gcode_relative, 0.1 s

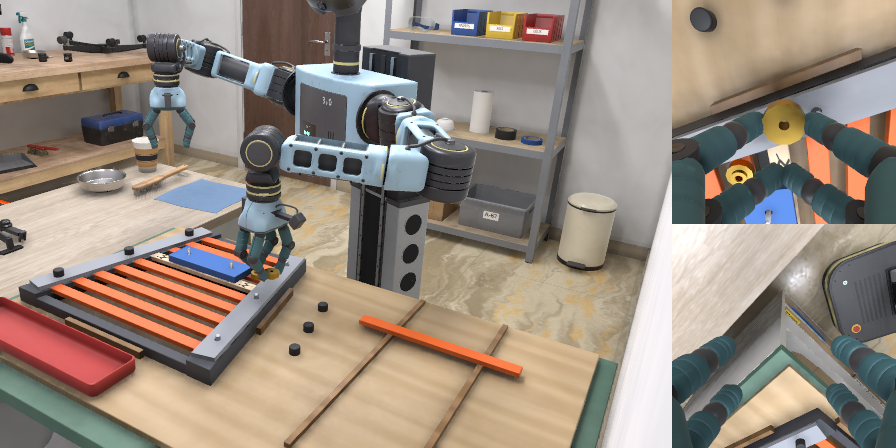R 400 -240 198, 0 0 -100, -94 34 0, 60, tips 19 -38 131, 19 38 131, -19 37 131, -19 -38 131. L 437 308 97, 0 0 -100, 96 28 0, 21, tips 19 18 130, 19 -19 131, -19 -6 127, -19 5 127. Base. Camera 903 1178 587, -54 -75 -38, -82 57 4

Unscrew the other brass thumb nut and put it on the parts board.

T2 G91 G1 X-8.1 Y23.5 Z-0.3 A0.0 B0.1 C-2.7 S5.7
